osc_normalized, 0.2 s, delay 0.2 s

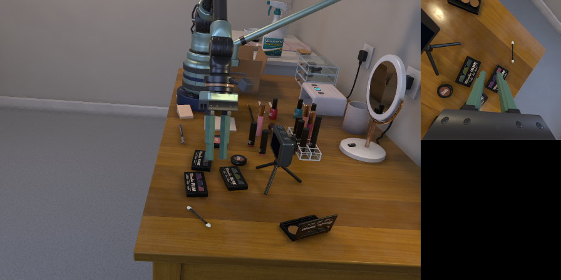R 528 37 83, 37 3 -93, 52 -84 18, 26. Camera 1216 -15 467, -89 5 -45, 1 100 8

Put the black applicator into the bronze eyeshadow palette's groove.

[0.142, -0.113, -0.027, -0.027, 0.019, 0.025, 0.34]
